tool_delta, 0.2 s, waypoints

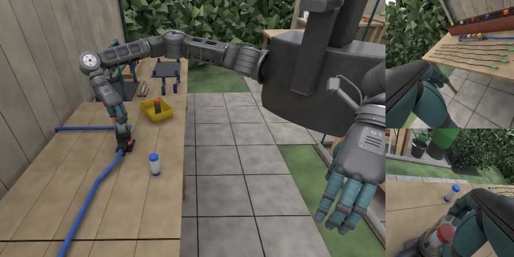R -298 470 754, 1 100 2, 69 1 -73, 44, tips 16 18 124, 24 78 125, 7 77 125, -10 43 56. L 237 331 264, -13 99 -2, 53 9 84, 96, tips 15 12 123, 21 -106 124, 4 -106 125, -13 -107 122. Camera 614, -1 57 82, 100 1 0

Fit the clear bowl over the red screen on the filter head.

R498499503499499558485t502543484i497476494m499478493r500499501 L500499500500500500500
